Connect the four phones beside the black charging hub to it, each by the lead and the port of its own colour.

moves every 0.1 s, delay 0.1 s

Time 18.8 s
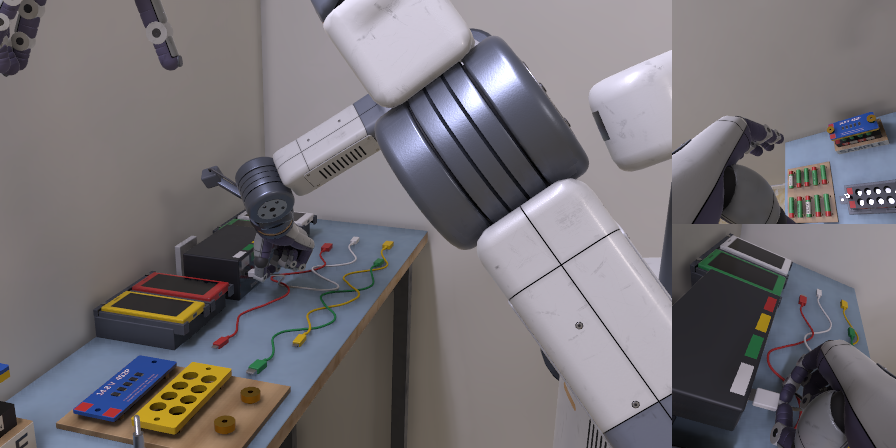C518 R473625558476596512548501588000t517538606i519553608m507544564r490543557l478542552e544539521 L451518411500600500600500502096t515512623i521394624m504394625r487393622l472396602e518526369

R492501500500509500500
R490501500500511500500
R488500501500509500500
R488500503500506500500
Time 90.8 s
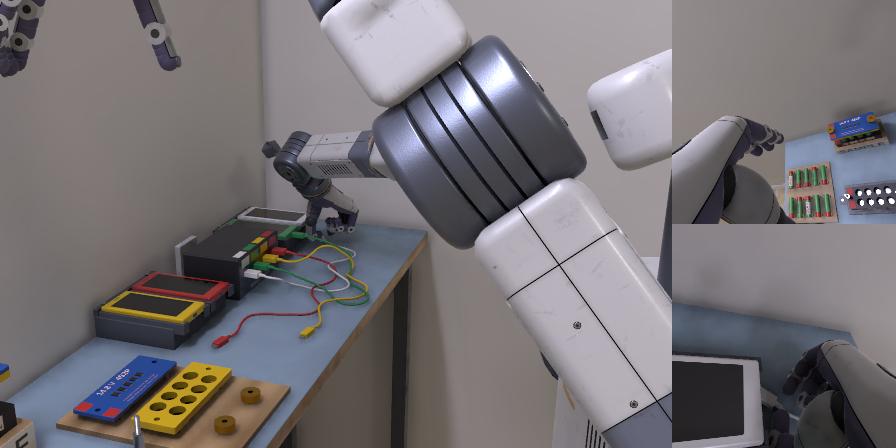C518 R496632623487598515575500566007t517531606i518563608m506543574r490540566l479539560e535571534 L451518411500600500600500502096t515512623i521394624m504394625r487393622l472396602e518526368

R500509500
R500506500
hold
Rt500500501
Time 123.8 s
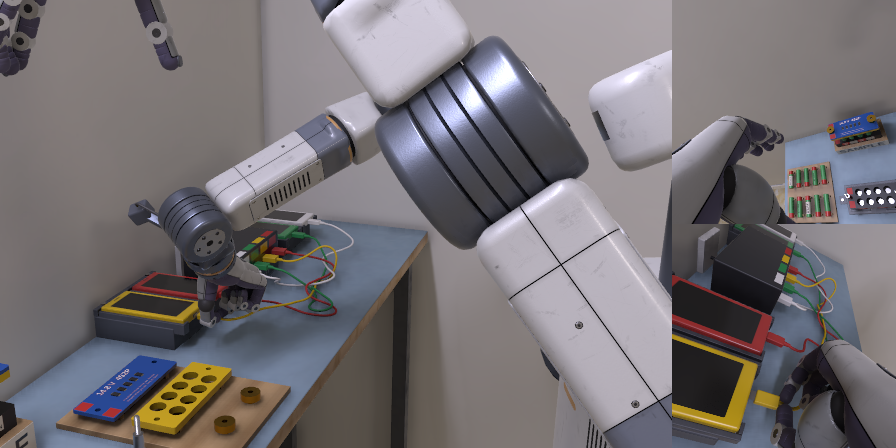C518 R458625518483598510550500587000t516537606i519553608m507544566r490542558l478541553e524549519 L451518411500600500600500502096t515512623i521394624m504394625r487393622l472396602e518526369

Rt502507497
R497500501497500502500i501493496l500501499
R496500501490500504500t502507496m500500499
hold
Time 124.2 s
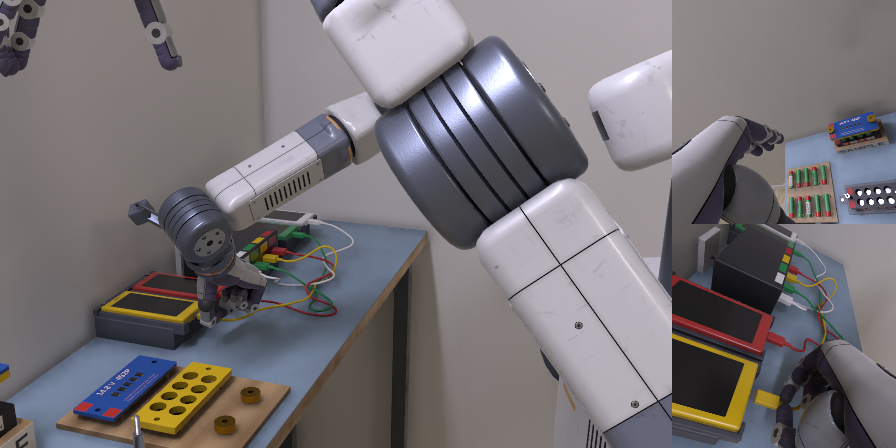C518 R458625518482598509550501587000t516538606i519553608m507545564r490543556l478541552e525549519 L451518411500600500600500502096t515512623i521394624m504394625r487393622l472396602e518526369

R496500501502500499500
R496500500513500496500
R496500498518500494500
hold
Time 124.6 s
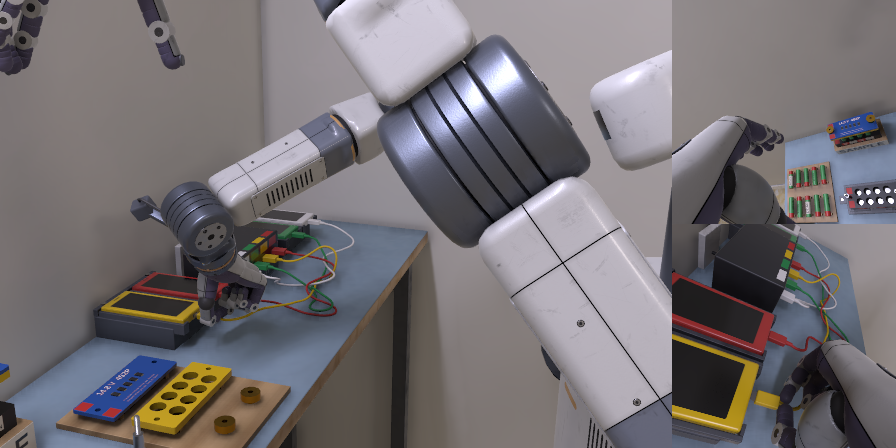C518 R458625518482598509550501586000t516538606i519553608m507545563r490543556l478542551e524549519 L452518411500600500600500502096t515512623i521394624m504394625r487393622l472396602e518526369

R497500501498500501500
R497500502491500504500
hold
R497500501
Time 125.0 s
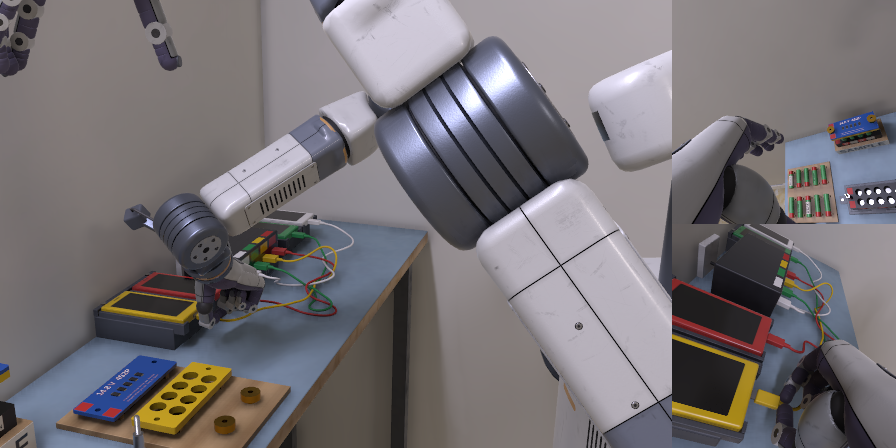C518 R458625518483598513550497586000t516538606i519553608m507545563r490543556l478542551e523548517 L451518411500600500600500502096t515512623i521394624m504394625r487393622l472396602e518526369

R497500500499500500500
hold
hold
R493499501500506501500t503508495i502491495
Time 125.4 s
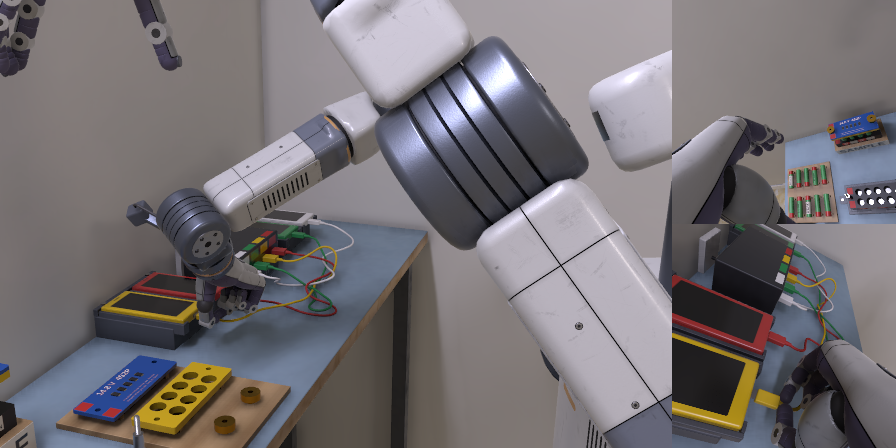C518 R457625518483598511550499586000t516538606i519552608m507545563r490543556l478542551e524549518 L451518411500600500600500502096t515512623i521394624m504394625r487393622l472396602e518526369

R490498501500511500500t503510495i502490494
R488498501500512500500
R487499502500509501500
R486500504
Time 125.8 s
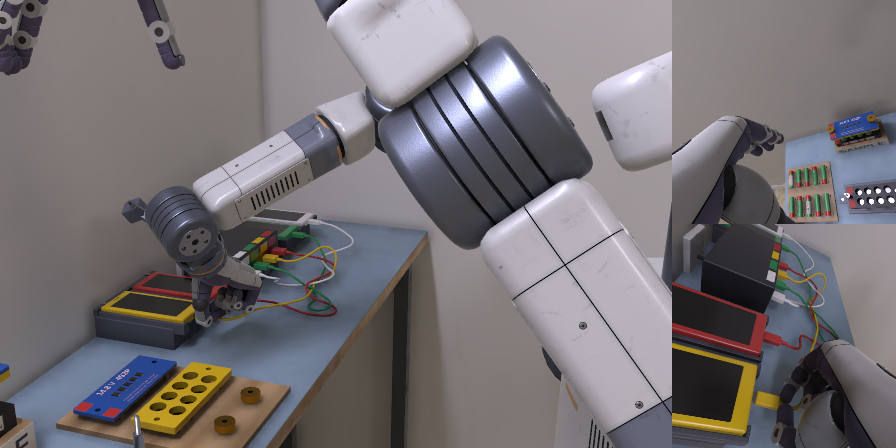C518 R457625517485598512560499580000t515538606i519553608m507545563r490543556l478542551e520549516 L452518411500600500600500502096t515512623i521394624m504394625r487393622l472396602e518526369

R488501504501502501500
R488499503
hold
R489500503500500501500
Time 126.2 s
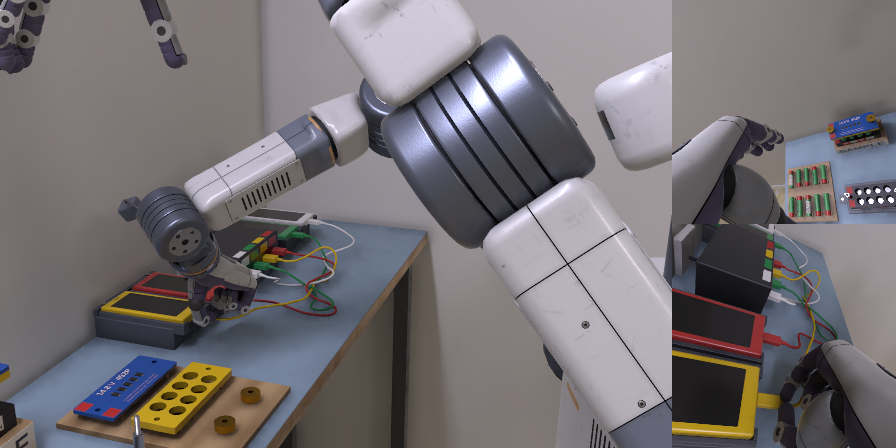C518 R456625518485598513563499577000t515540606i519555609m507545563r490543556l478542551e518549515 L452518411500600500600500502096t515512623i521394624m504394625r487393622l472396602e518526369

hold
hold
R495500501
R501500500
R502500500t504505496i501492495m500500502r500499501l501499501
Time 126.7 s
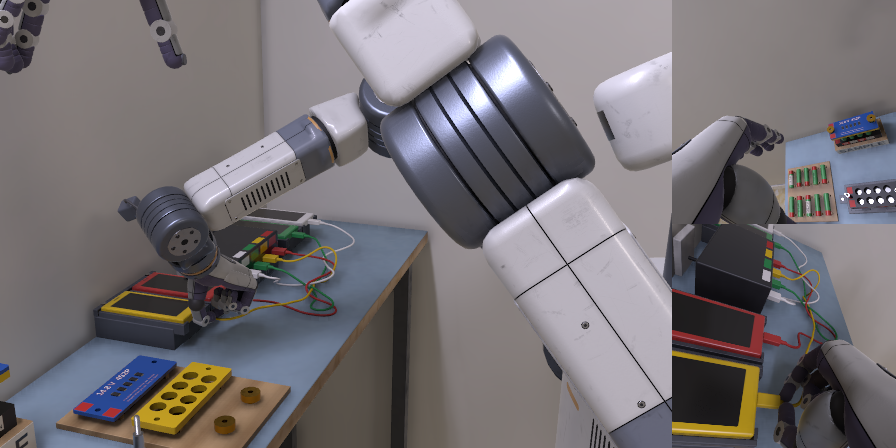C518 R456625518484598513563499577000t515540606i519555609m507545563r490543556l478542551e519549515 L452518411500600500600500502096t515512623i521394624m504394625r487393622l472396602e518526369

R501500500t503498500i500502498m500499507r500498505l501497503
Rt503493500i499508499m500500508r500499506l500498505
Rt503492501i499509500m500500505r500499504l500499504
Rt502492500i499507500m500500502r500500502
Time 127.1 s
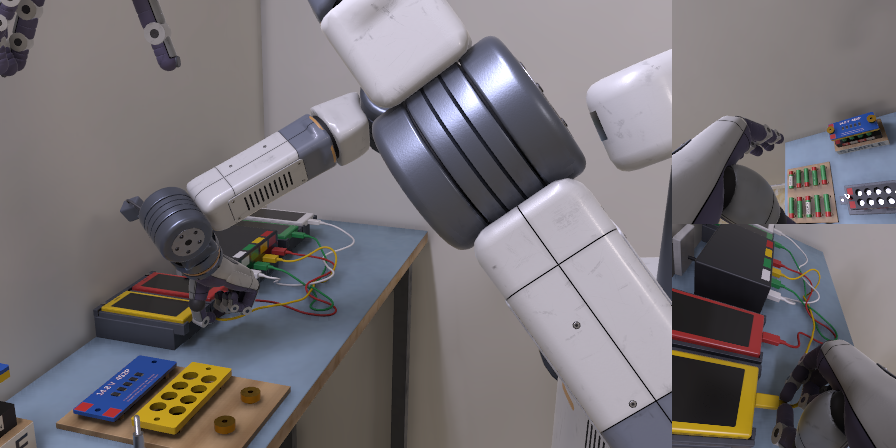C518 R456625518484598513563500578000t516537606i519556607m507544569r490541560l478540554e520549516 L451518411500600500600500502096t515512623i521394624m504394625r487393622l472396602e518526369

Rt501496500m500500502r500500502l501500502
Rt500500499i500501500m500499504
R500499500t500501500i500499500r500500502l500500502
R501494500r500500502l500500502
